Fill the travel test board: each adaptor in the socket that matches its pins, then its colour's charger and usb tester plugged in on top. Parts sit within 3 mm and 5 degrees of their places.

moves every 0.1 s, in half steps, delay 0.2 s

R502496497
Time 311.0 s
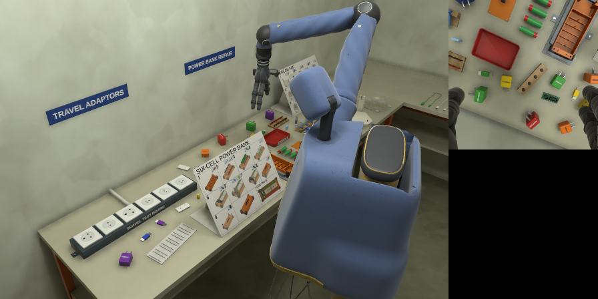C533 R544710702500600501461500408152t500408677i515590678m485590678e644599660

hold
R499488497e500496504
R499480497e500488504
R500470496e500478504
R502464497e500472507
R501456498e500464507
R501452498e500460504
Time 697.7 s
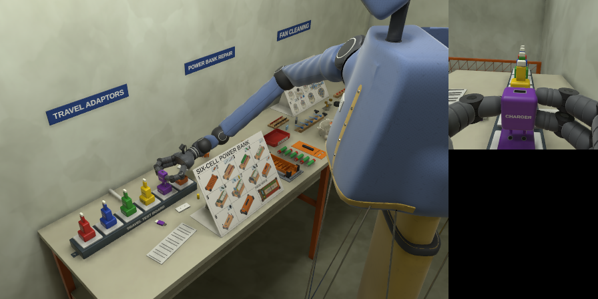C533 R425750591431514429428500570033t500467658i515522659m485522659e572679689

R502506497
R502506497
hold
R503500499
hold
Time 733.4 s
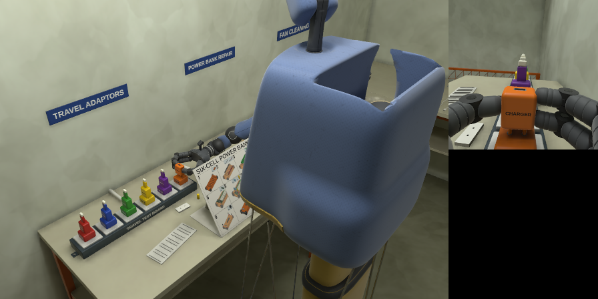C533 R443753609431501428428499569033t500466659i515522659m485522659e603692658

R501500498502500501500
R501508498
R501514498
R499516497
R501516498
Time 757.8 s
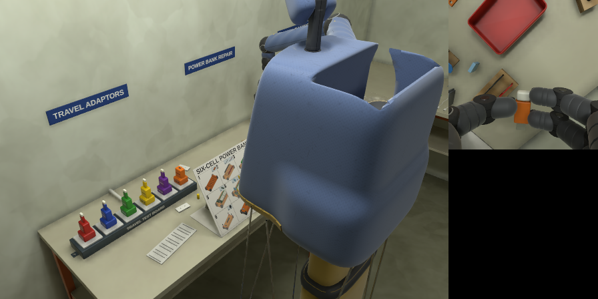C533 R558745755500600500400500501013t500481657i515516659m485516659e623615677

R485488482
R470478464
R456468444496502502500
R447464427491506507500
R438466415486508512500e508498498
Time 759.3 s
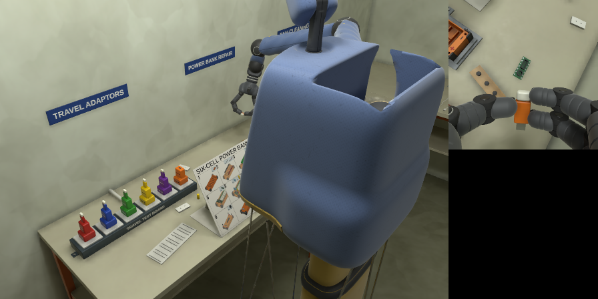C533 R516734701468588466407477528013t500481657i515516659m485516659e632620675

R422496399462514522500
R421496401462514522500
R422500399460514521500
R421498401460512521500
R422498399460512521500t500512494i500490495m500489494e491566492
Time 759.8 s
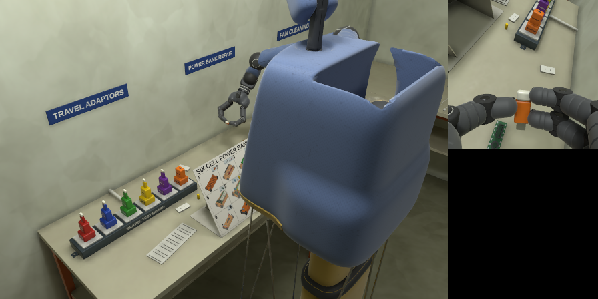C533 R493733672447564444417475550013t500481657i515516659m485516659e632633674

R422498399461510519500
R421498398462508517500
R420498395462508517500
R421498398463508515500e468588484
R419500397464506514500e460590481
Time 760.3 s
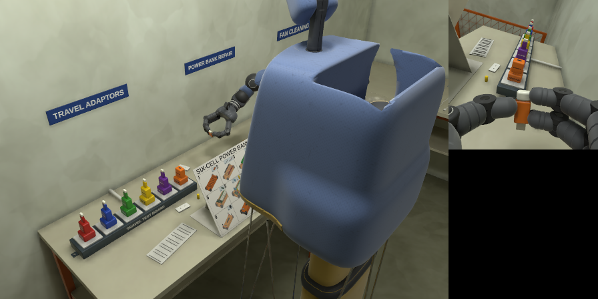C533 R472732645436534431424484563013t500481657i515516659m485516659e627651671

R417500396466504515500e453596477
R419502397470504512500e451596473
R421502401472504512500e450592471
R427506406478504510500e448586470
R441516423484502507500e454574471
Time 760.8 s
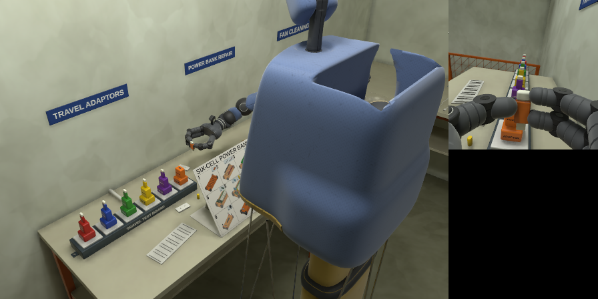C533 R452732619432507427427495568013t500481657i515516659m485516659e614674666

R463524453490502506500e468552476
R485532475
R496524491497502501500
R499514495
R499504495
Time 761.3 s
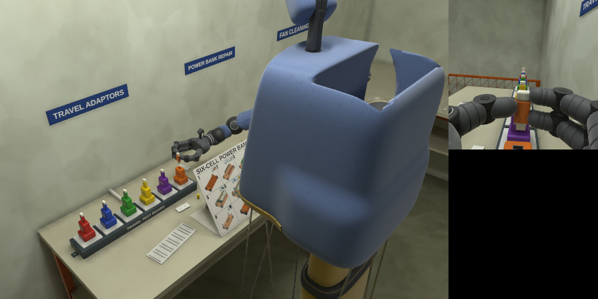C533 R443738608431498427427498569013t500481657i515516659m485516659e606686661

hold
hold
hold
hold
hold
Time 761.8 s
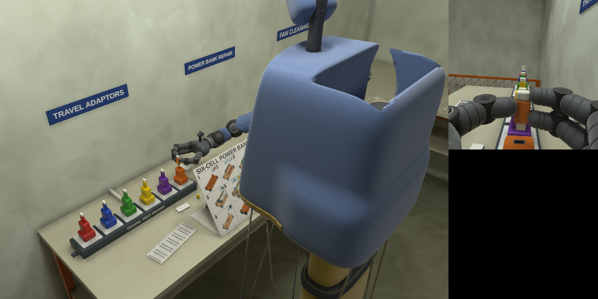C533 R443739608431498428428499569013t500481657i515516659m485516659e606686660

hold
R499500497
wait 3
R501498498
R503502499
R503504499503498499500
R504506498
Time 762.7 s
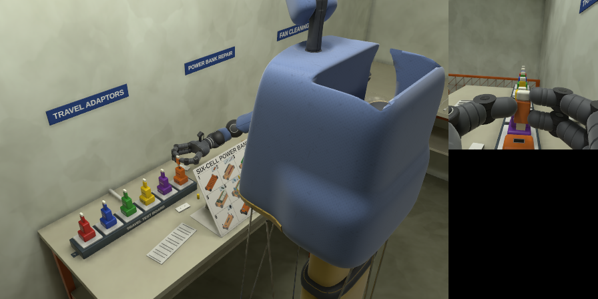C533 R443740608431498428428499569013t500481657i515516659m485516659e606686660

R503504499
R504504500502500501500
R503504499
R501508498
R499508497501500498500
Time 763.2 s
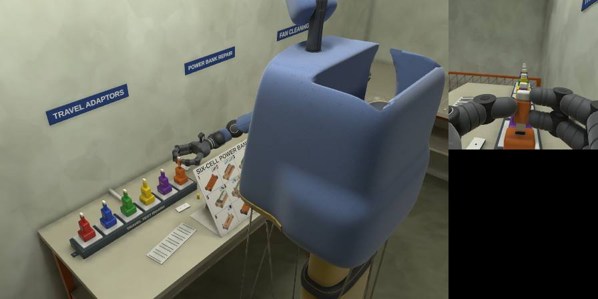C533 R444742608432499427427497568013t500481657i515516659m485516659e606686661

hold
R499498495
R499500495
hold
R501502498
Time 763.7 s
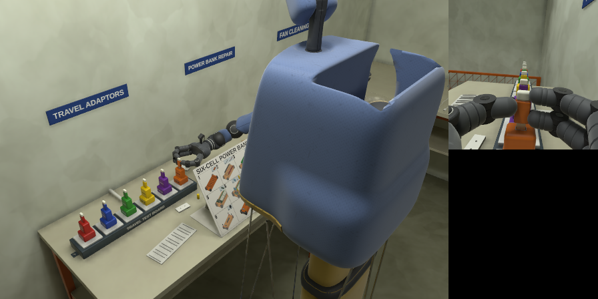C533 R444743608432500427427498568013t500481657i515516659m485516659e605687660

hold
R501500498
hold
hold
R499504497
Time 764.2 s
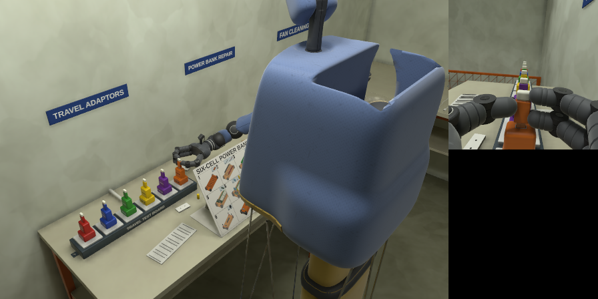C533 R444744608432500427427498568013t500481657i515516659m485516659e605687660

R499510497t500518490i500485492m500484490
R502514497t500521488i500482491m500481489
R502514497t500522487i500481490m500480488
R501514498
R501512498
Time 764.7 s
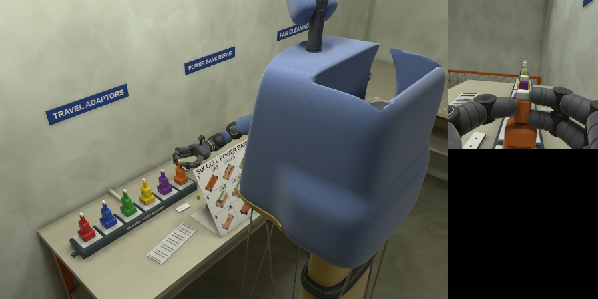C533 R444745608432500427427498568012t500482658i515516659m485516659e605688660

hold
hold
R501504498500500500500t500511494i500490495m500489494
R501500498t500499500i500499500m500499500
R502498497t500498500i500501500m500501500
Rt500498500i500503500m500503500
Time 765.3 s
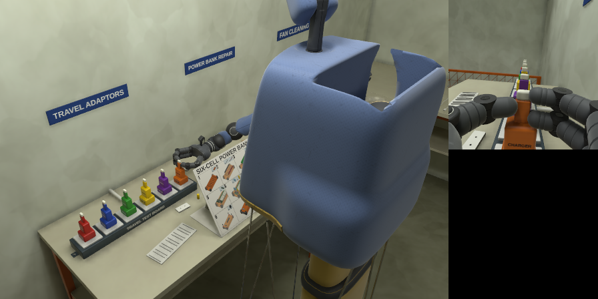C533 R444746608432500427427497568014t500480658i515516660m485517659e604688660

Rt500497500i500504500m500504500
Rt500493500i500509500m500508500
Rt500493500i500509500m500509500
Rt500495500i500506500m500510500
Rm500507501
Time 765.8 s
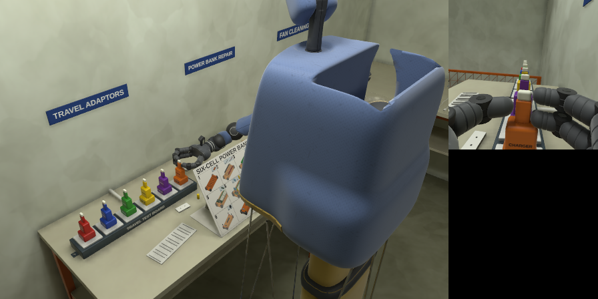C533 R444746608432500427427497568027t500474658i515524660m485523659e605688660

Rm500503501
R501496498t500497501i500503501m500502501
R509484505t500491503i500512505m500509505
R515470514t500487511i500520518m500517518
R524452523t500475517i500520515m500519515e529468514
